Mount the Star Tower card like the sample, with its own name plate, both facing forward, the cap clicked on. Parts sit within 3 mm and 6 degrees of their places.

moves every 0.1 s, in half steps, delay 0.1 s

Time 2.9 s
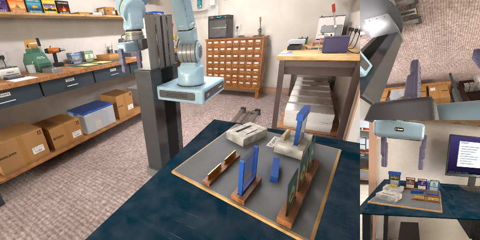C523 R459530450500600501449501414072e497430503

hold
B500496505
B500486518
B499472535
B498459550
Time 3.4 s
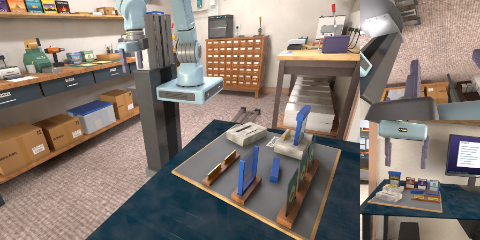C523 R462530443500600501453501412072e496430498

B497451560
B494447565
B491449564
B490455558
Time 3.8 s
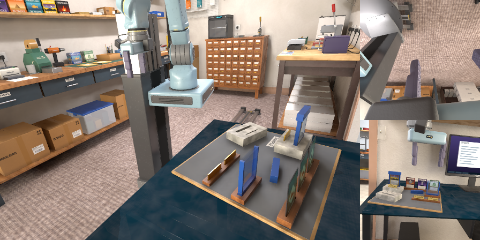C523 R468530419500600501471501404072e492430480

B491464547
B493476532
B496490515
hold
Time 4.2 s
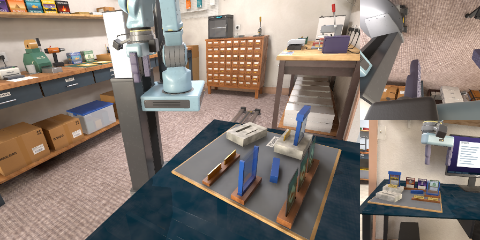C523 R473530407500600501481501402072e490430471

hold
hold
hold
hold
R512508486500508500500
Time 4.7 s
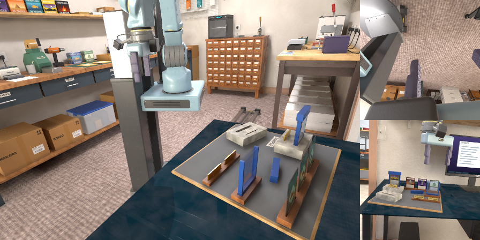C523 R473530408500600501481501402072e491430471

R528518470500520500460
R541532453500544500460
R549542444500568500460
R553552438500580500500
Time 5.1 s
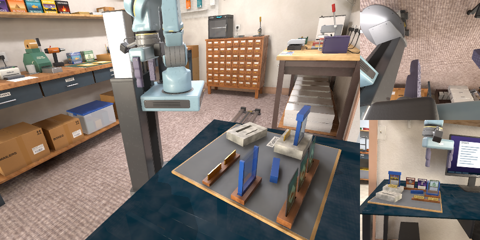C523 R478534402500600501464501407072e493433465

R557556437500582500500
R555556438500582500460
R557556435500584500468
R555556438499582498500
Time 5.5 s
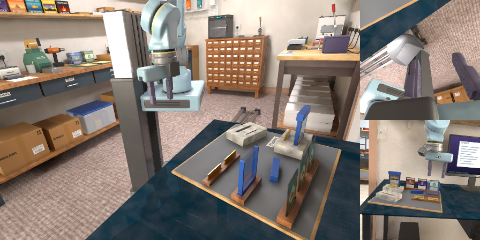C523 R490546388500600501416501445038e504443449

R554556440497580499500
R553560438500582500500
R555560438500580500500
R553560438500580500500
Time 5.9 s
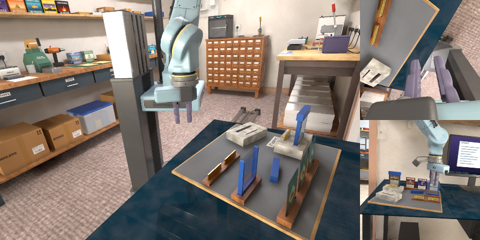C523 R502559375501600501400501505020e517457437

R552560441500578500500
R550558446500566500500
R542550455500550500500
R529540467500528500500
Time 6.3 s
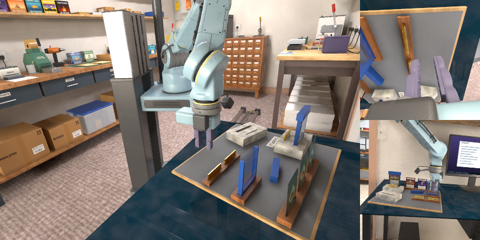C523 R514572362500600501418500557020e530475427

R518528479
R509514489
hold
hold
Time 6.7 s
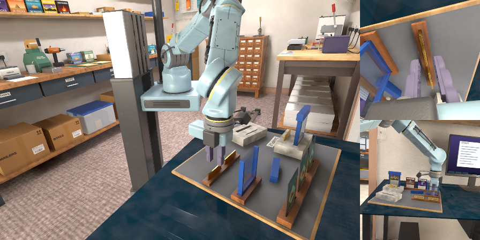C523 R518578356500600501426499567020e533484424

hold
R492512501
R485524501
R487530500498502501500
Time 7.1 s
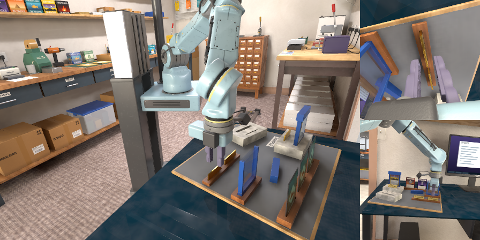C523 R518579356500600501426500567020e532484423

R494530502
R499520503500500500500
R498508501
hold
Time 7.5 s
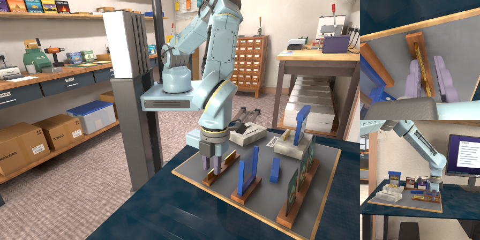C523 R516585357500600500426500567020e532487422

hold
R500500500500500500480
hold
hold
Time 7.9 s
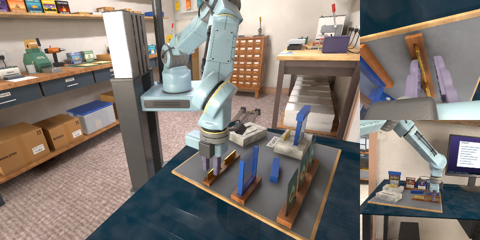C523 R516585357500600500426500567020e532487422

hold
hold
hold
hold
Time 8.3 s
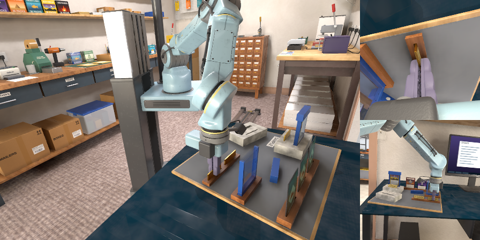C523 R516585357500600500426500567002e532487422

hold
R500484500
R503468501500498500500
R510458511500492500500
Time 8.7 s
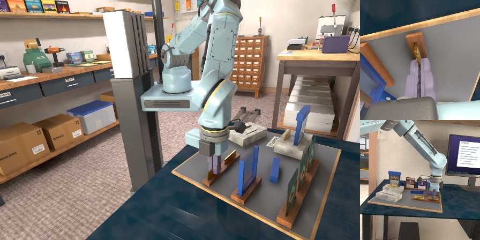C523 R516582357500600500426500567002e532485423

R518456523500480500500
R528462535500452500500
R532472540500428500500
R535482543500416500500
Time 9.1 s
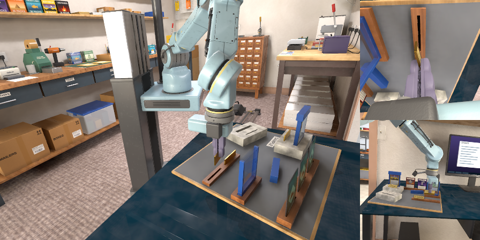C523 R522574364501600500407500538002e532474429

R535486543500414500500
R535490543500414500500
R535492543500414500500e495468523
R535494543500414500500
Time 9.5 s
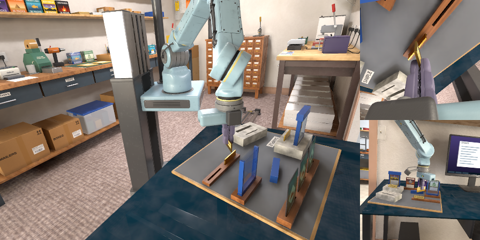C523 R529572373501600501404501473002e529466434

R538496544500412500500
R535496543498414501500
R535498543498416501500
R536500545500414500500
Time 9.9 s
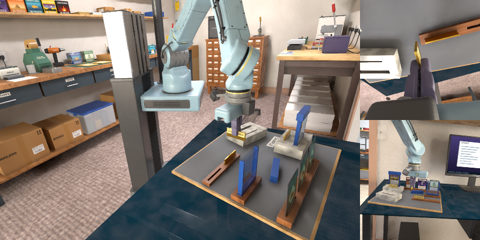C523 R536571382500600500435500424002e528461437

R535502543500414500500
R537502543500414500500
R538502544500412500500
R536504545500414500500
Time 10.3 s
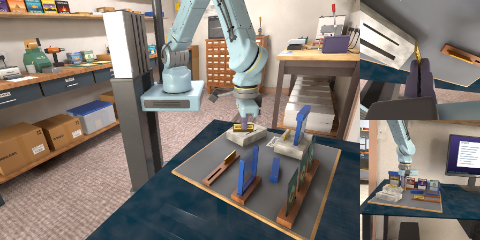C523 R546571393500600501504500400002e525457440

R535508543500418500500
R534508539500434500500
R528510535500456500500
R521516525499478498500
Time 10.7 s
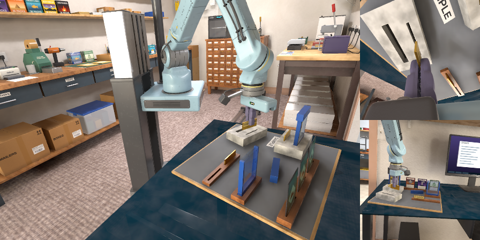C523 R552573400500600501549500413002e525456441

R511518513
R504512505500500500500
hold
hold
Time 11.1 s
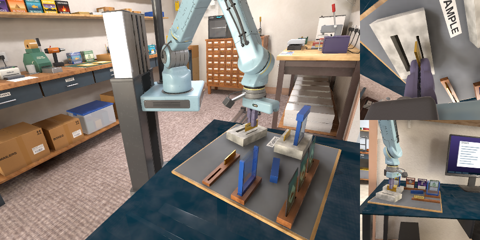C523 R554576403501600500554500416002e527457440

hold
R502502499
R504506499501498502500
R504508499
R502508499
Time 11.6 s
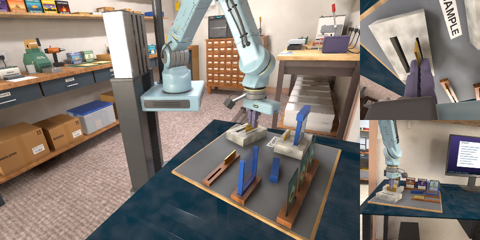C523 R555577403500600501554501416002e528458440

R499508498
R500508500
R500508500
R500510500
